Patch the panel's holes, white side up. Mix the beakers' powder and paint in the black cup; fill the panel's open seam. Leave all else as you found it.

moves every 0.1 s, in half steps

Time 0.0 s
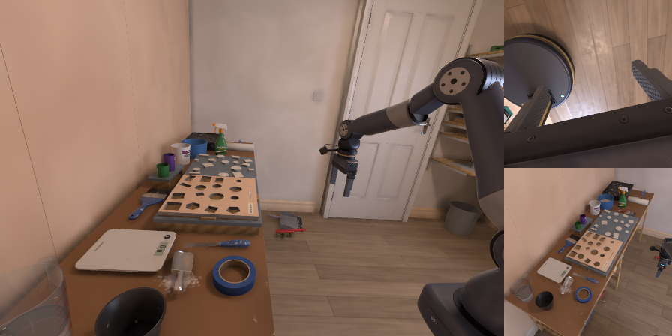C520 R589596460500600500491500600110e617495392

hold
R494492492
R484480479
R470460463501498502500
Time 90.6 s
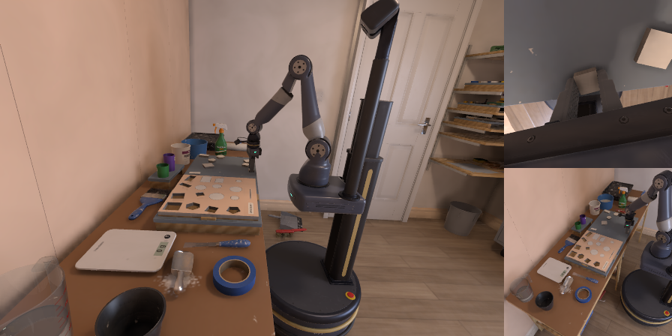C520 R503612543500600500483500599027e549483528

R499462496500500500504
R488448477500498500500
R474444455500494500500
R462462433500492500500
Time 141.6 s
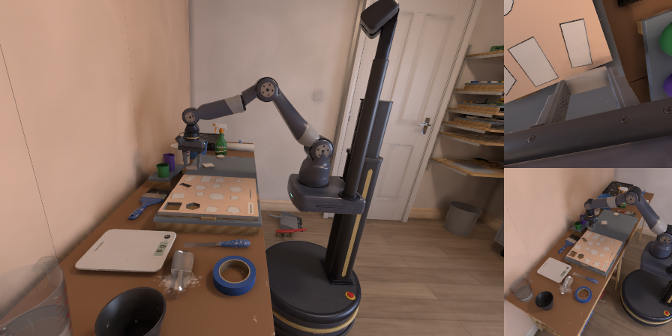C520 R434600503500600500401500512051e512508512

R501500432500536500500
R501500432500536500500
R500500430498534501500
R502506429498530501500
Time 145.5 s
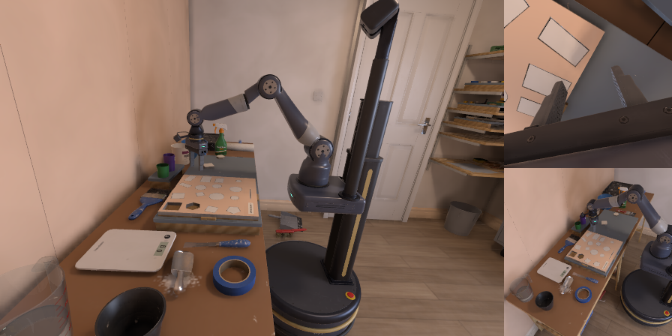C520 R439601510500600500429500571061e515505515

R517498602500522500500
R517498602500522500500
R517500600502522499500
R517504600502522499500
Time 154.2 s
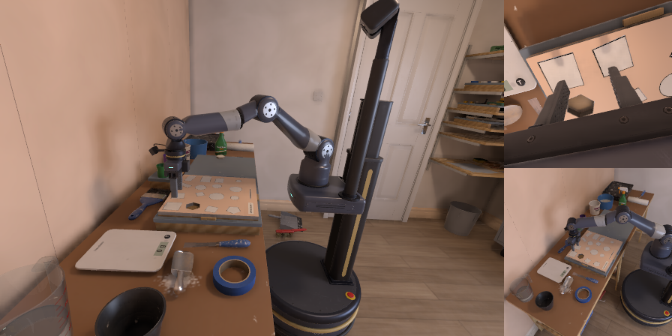C520 R436602444500600500496500600054e509525481

R515496604500498500500
R514498609500498500500
R515498611500496500500
R514498609
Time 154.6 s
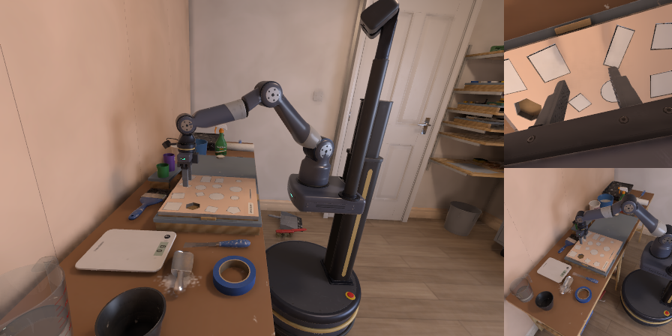C520 R439602468500600500494500600054e513512493

R515496611
R515498611501498502500
R514498609501496502500
R516498608
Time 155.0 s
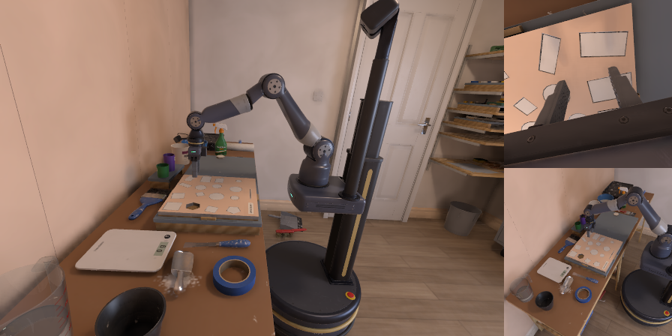C520 R442601492499600500492500600054e517504505

R515498611502498499500
R514498609
R515498606500498500500
R516498608500496500500
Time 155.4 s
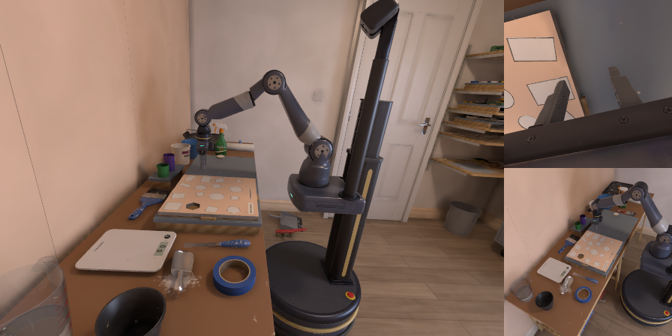C520 R446601516500600500490500600054e519500516

R516498608
R515500611
R513498608500498500500
R513498608
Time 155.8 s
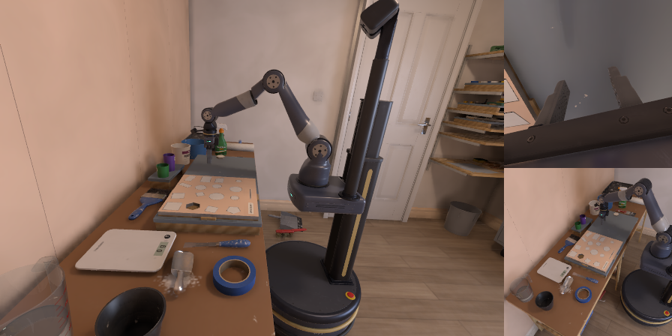C520 R449601540500600499488501599054e521499527

R514498609503498500500
R516500608503496500500
R515500606
R515498606500498500500
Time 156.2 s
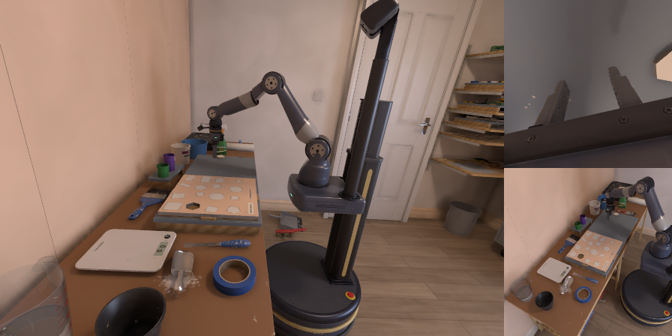C520 R452601564500600500486500599054e522501537

R516498608500498500500
R515502606
R512508603503498500500
R513512590503496500500
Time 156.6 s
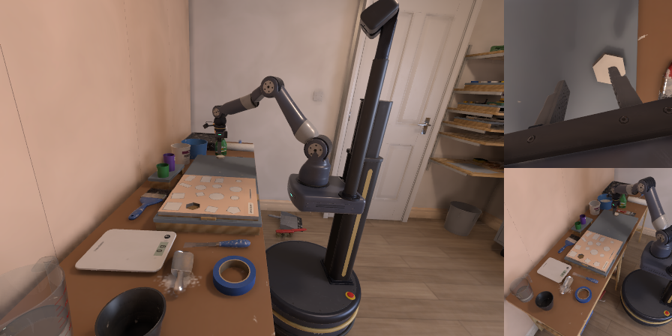C520 R455603587500600500485500599054e521505549

R510514563
R506512535
R504506512500500500500
hold
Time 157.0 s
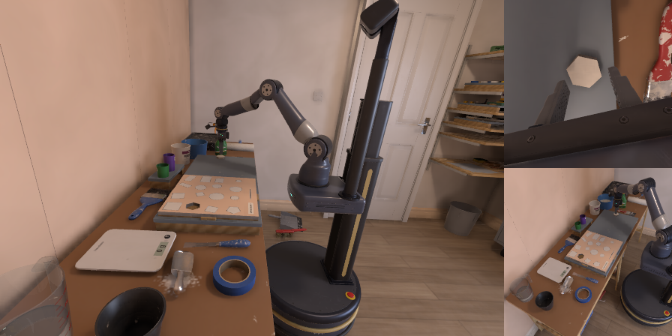C520 R456605593500600500484500599054e521509554

R500498497
hold
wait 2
R500498497
hold
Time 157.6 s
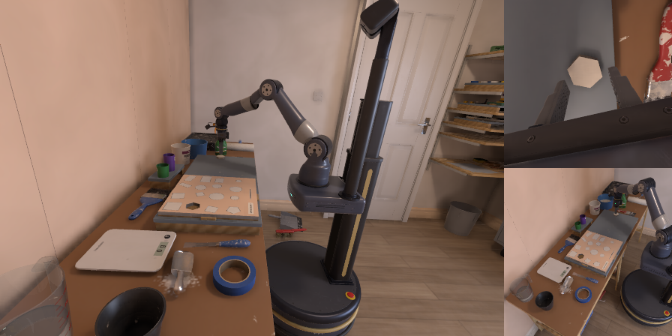C520 R455605593500600500484500599054e521509554

hold
hold
R502518496
R502536493500498500500
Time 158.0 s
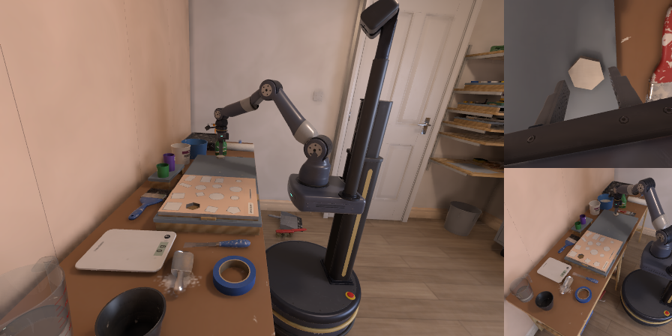C520 R455608592500600500484500599054e520509554

R504536495
R502522499
R503512500
hold
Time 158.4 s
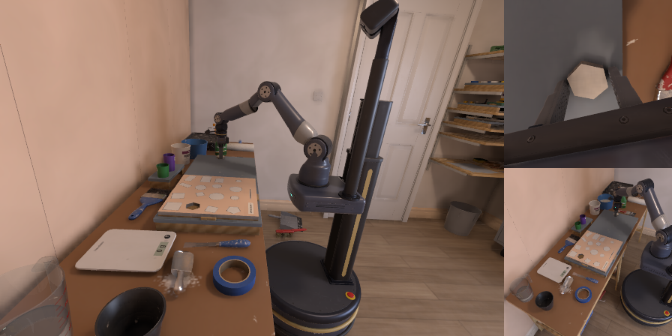C520 R456613592500600500483500599054e519511554

hold
R500498500500500500484
hold
hold
R502498499
